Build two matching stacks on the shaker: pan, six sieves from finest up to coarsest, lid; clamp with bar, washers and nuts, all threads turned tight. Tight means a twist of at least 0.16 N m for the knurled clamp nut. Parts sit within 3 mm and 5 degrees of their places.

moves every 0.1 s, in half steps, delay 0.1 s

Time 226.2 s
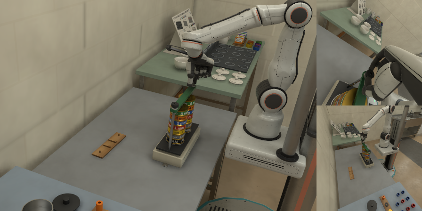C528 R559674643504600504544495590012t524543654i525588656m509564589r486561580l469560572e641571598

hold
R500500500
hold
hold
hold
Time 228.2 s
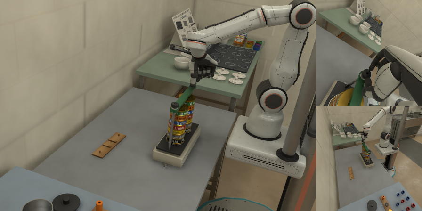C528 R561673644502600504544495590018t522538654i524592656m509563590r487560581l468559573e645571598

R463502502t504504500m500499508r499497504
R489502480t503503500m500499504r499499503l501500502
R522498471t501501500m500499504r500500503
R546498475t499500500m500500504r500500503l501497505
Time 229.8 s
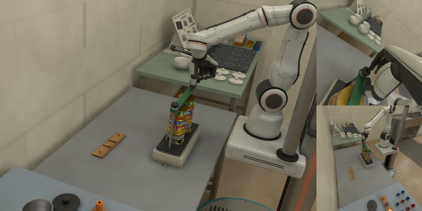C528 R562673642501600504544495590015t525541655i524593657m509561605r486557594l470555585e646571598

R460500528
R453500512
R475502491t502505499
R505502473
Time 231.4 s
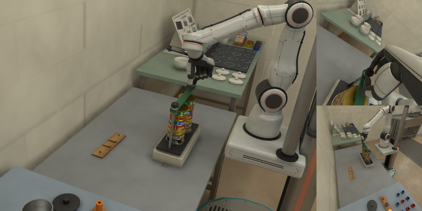C528 R560674641502600505544495590016t525541655i524595657m509561605r486557594l470555585e642571598

R502498525
R470500532
R453500520
R456500504t503504499
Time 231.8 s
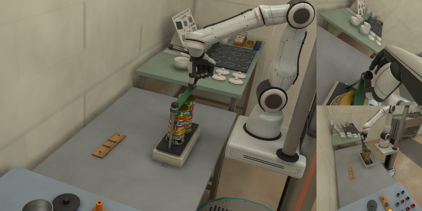C528 R557673645502600505544495590019t523537655i524593656m509561605r486557594l470555585e640571598

R488502481t502505499
R522500468t500502500
R544500477t499500500
R551500490t499499500
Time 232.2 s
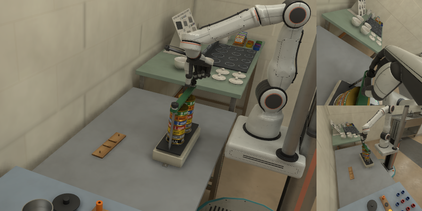C528 R557674641502600505544494590016t525541655i524596657m509561605r486557594l470555585e640571598

R535498496
R514498500i500499500
hold
hold
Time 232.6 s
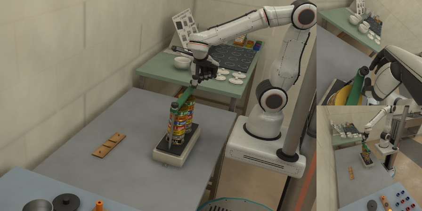C528 R563674640502600505544495590015t524540654i524593656m509561605r486557594l470555585e647571598

R488498520
R475498535
R461500529
R455500513t503503500
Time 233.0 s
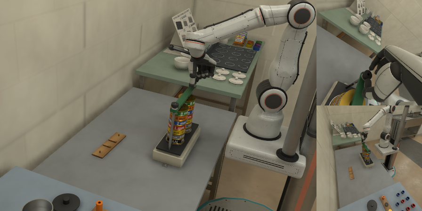C528 R560673644502600504544495590020t521536655i524593657m509561605r486557594l470555585e644571598

R473502493t503505499
R502500473
R533498471
R548498481
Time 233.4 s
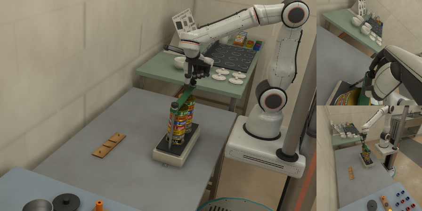C528 R557674642502600505544494590016t525541654i524596657m509561605r486557594l470555585e641571598

R540500501t500499501
R512498521
R480500531
R456500526
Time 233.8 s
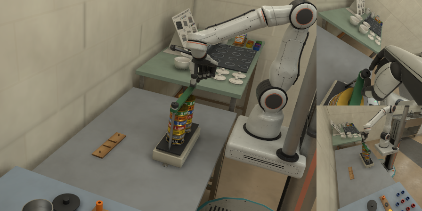C528 R560674644502600504544495590019t522537655i524593657m509561605r486557594l470555585e644571598

R457500508t502504499
R478502488t502505499
R512500472t500502499
R540500470
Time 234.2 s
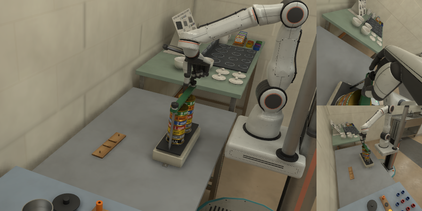C528 R555674643503600505544494590015t524541655i524593657m509561605r486557594l470555585e638571599

R548500487t500499500
R537498506
R501498527
R470500532
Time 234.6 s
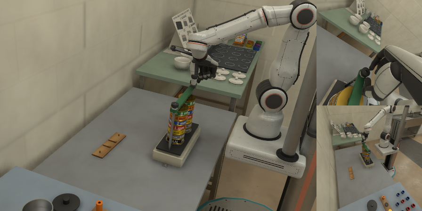C528 R562674643502600505544495590016t524540655i524593657m509561605r486557594l470555585e646571598

R454500519
R459502504t503505500
R488502484t502505499
R520500469t500501500
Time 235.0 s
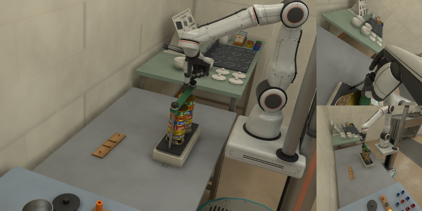C528 R555674644503600505544495590015t525541655i524593657m509561605r486557594l470555585e638571599

R543498475
R548500489
R525498512
R494498531
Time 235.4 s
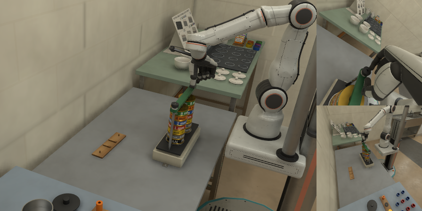C528 R562674641502600505544495590015t524541655i524593657m509561605r486557594l470555585e645571598

R463500531
R452500519
R467502498t503505499
R496502476t502503499
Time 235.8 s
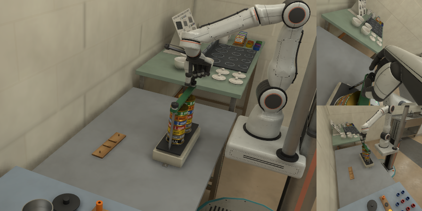C528 R555674645503600505544495590016t524540655i524593657m509561605r486557594l470555585e639571598

R529500469t501501500
R548498478
R542498498t499499500
R518498519
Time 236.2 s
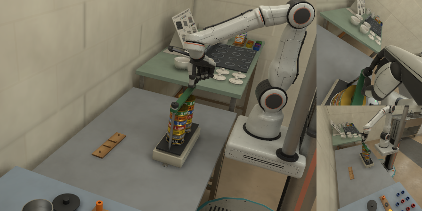C528 R561674640502600505544495590015t525541655i524594657m509561605r486557594l470555585e644571598

R483500531
R459500529
R456500512t503503500
R472502491t503505499
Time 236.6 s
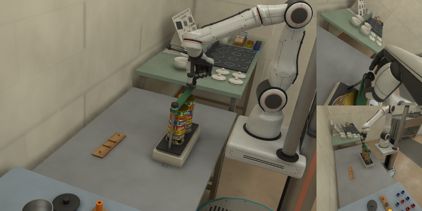C528 R557674645502600505544495590019t522537655i524593657m509561605r486557594l470555585e641571598

R506500472
R536500468
R547498485t500499500
R541500502
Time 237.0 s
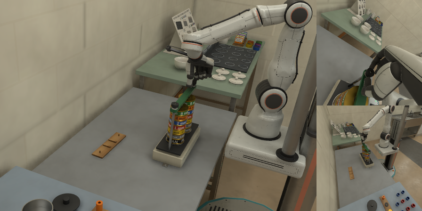C528 R560674641502600505544495590015t525541654i524594657m509561605r486557594l470555585e644571598

R508498523
R475498535
R456500523
R453502509t502504500
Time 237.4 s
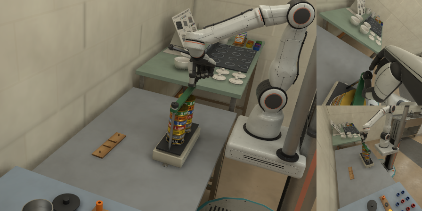C528 R557674645502600505544495590019t523537655i524593657m509561605r486557594l470555585e641571598

R472502502t502505499
Rt500502500
hold
Rt500499500
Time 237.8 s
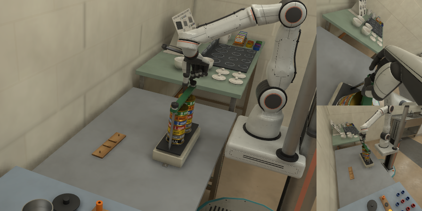C528 R554674645503600505544495590015t524541655i524593657m509561605r486557594l470555585e636571599

R503500497
R512500483
R525500471
R541498474
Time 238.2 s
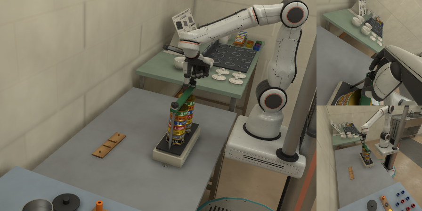C528 R555674643502600505544495590016t524540655i524593657m509561605r486557594l470555585e638571599

R548500487
R530498508
R500498528
R467500532
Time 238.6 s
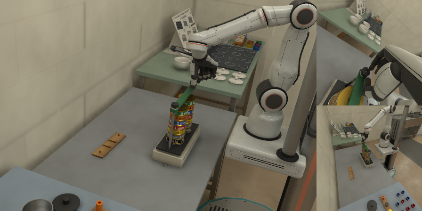C528 R562674643502600505544495590017t524539655i524593657m509561605r486557594l470555585e645571598

R452500522t501501500
R462502501t502504500
R490502479t501504500
R525500471t500501500
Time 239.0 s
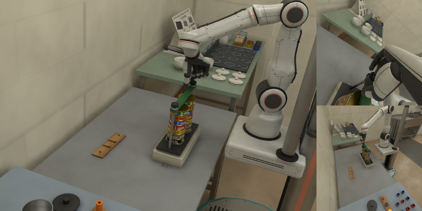C528 R555674644503600505544495590016t524540655i524593657m509561605r486557594l470555585e638571598

R547498477
R545498492
R524498513
R490500530
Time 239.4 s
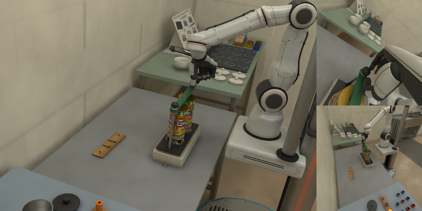C528 R562674641502600505544495590015t524541655i524593657m509561605r486557594l470555585e645571598

R461500532
R454500516
R468502495t503504499
R502500476
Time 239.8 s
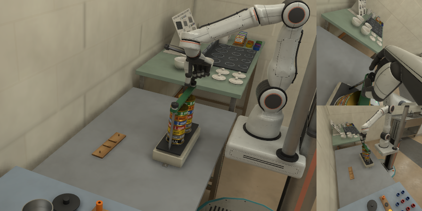C528 R555674645503600505544495590016t524540655i524593657m509561605r486557594l470555585e639571598

R532500469
R546498481
R544500496
R514498520
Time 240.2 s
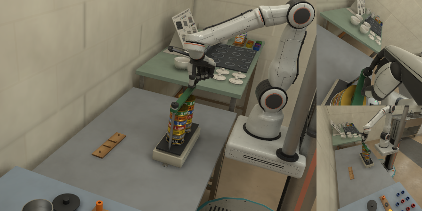C528 R562674641502600505544495590015t525541655i524593657m509561605r486557594l470555585e646571598

R482498534
R459500526
R453500512
R476502490t502505499
